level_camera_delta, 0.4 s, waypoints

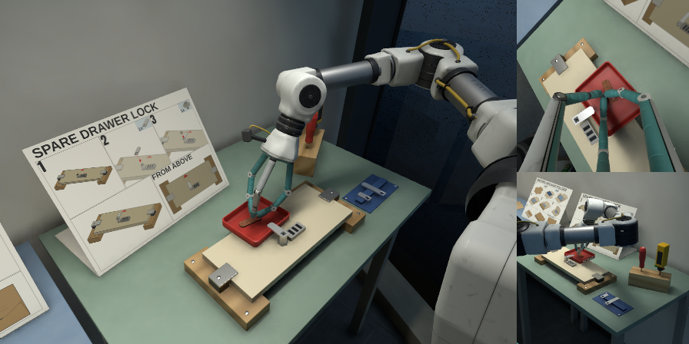R 9 538 585, -32 91 -28, 34 38 86, 4, tips 0 -8 199, 7 6 198, -7 6 198. Base. Camera 625, 2 58 81, 100 -3 0

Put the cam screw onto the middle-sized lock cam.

R500497512473523512496t500507498i494495498m506495498 B500500500
